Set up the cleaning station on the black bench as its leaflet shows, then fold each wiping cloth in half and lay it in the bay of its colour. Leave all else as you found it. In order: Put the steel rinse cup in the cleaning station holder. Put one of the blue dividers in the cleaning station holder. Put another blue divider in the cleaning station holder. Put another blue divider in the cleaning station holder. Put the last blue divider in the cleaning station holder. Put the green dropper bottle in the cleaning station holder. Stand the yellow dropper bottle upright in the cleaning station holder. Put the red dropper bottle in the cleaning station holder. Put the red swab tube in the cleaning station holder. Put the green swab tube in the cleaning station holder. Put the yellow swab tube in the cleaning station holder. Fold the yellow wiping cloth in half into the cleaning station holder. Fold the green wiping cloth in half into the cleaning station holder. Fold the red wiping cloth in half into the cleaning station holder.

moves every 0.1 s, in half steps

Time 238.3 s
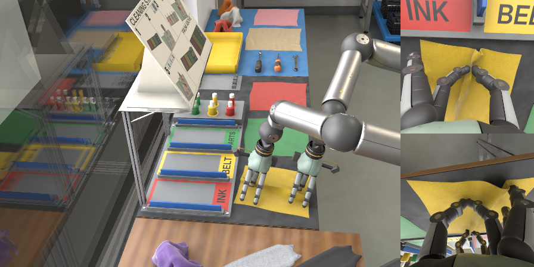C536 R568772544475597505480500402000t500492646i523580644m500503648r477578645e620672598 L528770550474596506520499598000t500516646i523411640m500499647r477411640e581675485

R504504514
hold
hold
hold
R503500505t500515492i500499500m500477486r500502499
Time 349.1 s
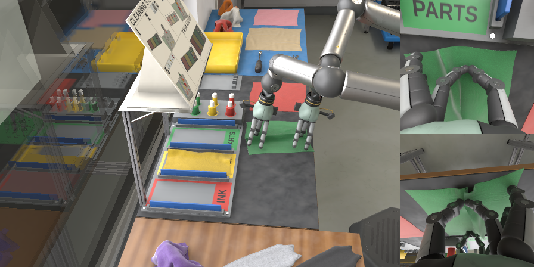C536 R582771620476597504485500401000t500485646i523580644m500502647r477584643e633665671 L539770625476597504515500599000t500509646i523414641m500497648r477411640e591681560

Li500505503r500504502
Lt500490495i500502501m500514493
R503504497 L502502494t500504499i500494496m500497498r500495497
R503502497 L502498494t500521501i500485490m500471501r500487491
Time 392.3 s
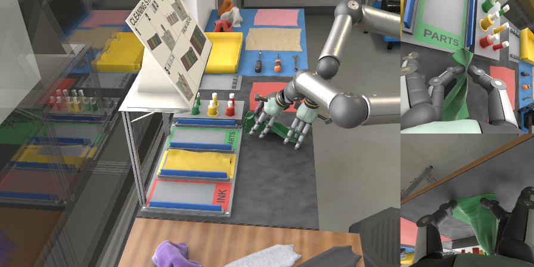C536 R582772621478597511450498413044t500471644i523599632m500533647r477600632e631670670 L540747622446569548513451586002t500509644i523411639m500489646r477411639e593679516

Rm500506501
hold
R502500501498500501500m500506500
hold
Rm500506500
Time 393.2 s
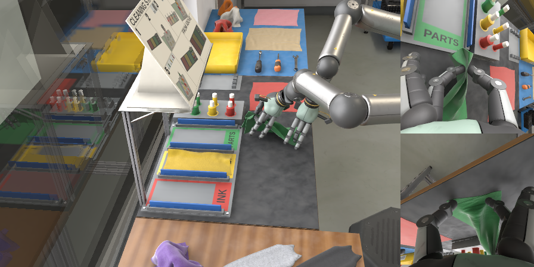C536 R582772621477597510450497413055t500471644i523599632m500544647r477600632e631670670 L540747622446569548513451586002t500509644i523411639m500489646r477411639e593679516

Rm500506500
hold
Rm500504500
hold
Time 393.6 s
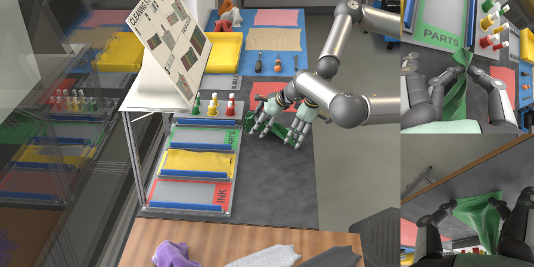C536 R582772621477597510450497413060t500471644i523599632m500549647r477600632e631670670 L540747622446569548513451586002t500509644i523411639m500489646r477411639e593679516

Rm500503500
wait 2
Rm500502500
hold
Rm500502500
Rm500502500
hold
R504500501498500501500m500502500
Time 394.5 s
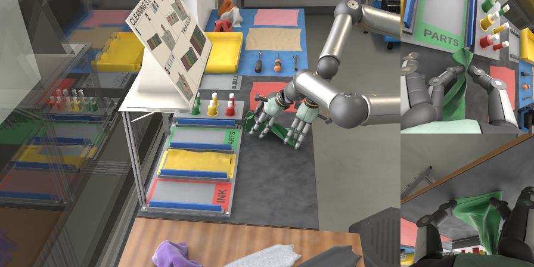C536 R582772621477597510450497413063t500471644i523599632m500551648r477600632e631670670 L540747622446569548513451586002t500509644i523411639m500489646r477411639e593679516

hold
Rm500502500
Rm500502500
hold
Rm500502500
R502502501498500501500
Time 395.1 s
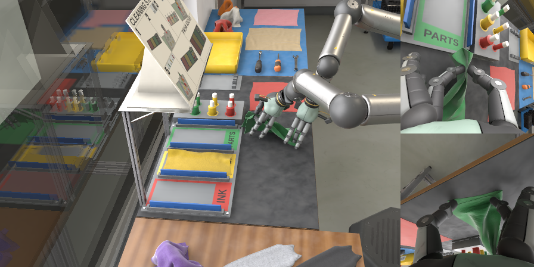C536 R582772621477597509450496413064t500471644i523599632m500553648r477600632e631670671 L540747622446569548513451586002t500509644i523411639m500489646r477411639e593679516

Rm500502500
hold
Rm500502500
hold
Rm500502500
hold
Rm500502500
hold
Rm500502500
hold
Rm500502500
hold
Rm500502500
hold
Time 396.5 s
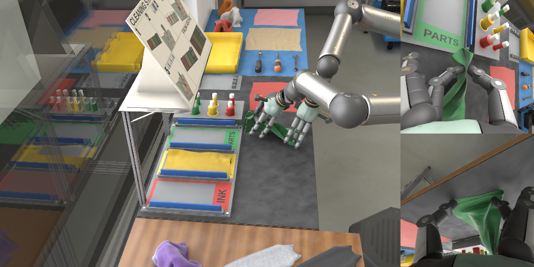C536 R582772621477597508450495413066t500471644i523599632m500555648r477600632e631670672 L540747622446569548513451586002t500509644i523411639m500489646r477411639e593679516

Rm500502500
R502502499498498501500
Rm500502500
R502502501
Rm500502500
hold
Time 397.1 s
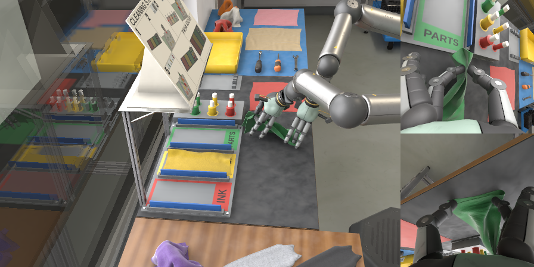C536 R582772621476597508451495413068t500471644i523599632m500557648r477600632e632670672 L540747622446569548513451586002t500509644i523411639m500489646r477411639e593679516

Rm500502500
Rm500502500
hold
Rm500502500
Rm500502500
hold
Rm500502500
Rm500502500
R502502501498500501500m500502500
Rm500502500
Rm500502500
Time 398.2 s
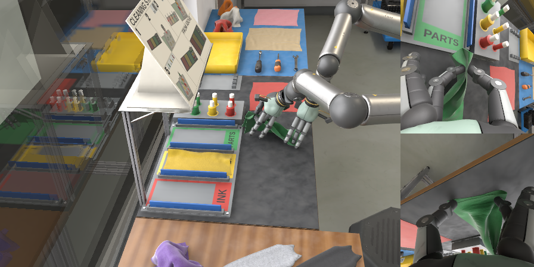C536 R582772621476597507451494413073t500471644i523599632m500561648r477600632e632670673 L540747622446569548513451586002t500509644i523411639m500489646r477411639e593679516

Rm500502500
Rm500502500
R502502501498500501500m500502500
Rm500502500
Rm500502500
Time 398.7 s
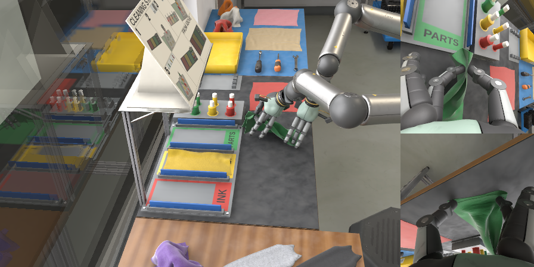C536 R582772621476597507451494413077t500471644i523599632m500566648r477600632e632670673 L540747622446569548513451586002t500509644i523411639m500489646r477411639e593679516

Rm500502500
Rm500502500
Rm500503500
hold
Rm500503499
Rm500504499
R502500501
R502494501
R504486499m500502499
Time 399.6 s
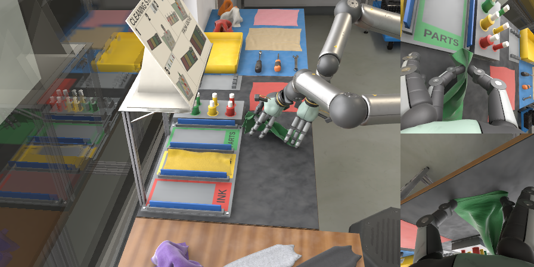C536 R582771621476597507451494413084t500471644i523599632m500572647r477600632e632670673 L540747622446569548513451586002t500509644i523411639m500489646r477411639e593679516

R504480501
R504480501499500502500e506486502
R504480501e504486499
Re502492499
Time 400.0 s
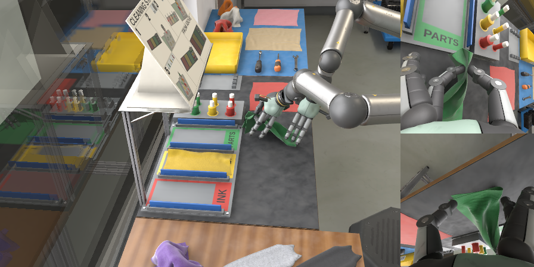C536 R582767621475597506451493413085t500471644i523599632m500574646r477600632e633667674 L540747622446569548513451586002t500509644i523411639m500489646r477411639e593679516

hold
hold
hold
hold
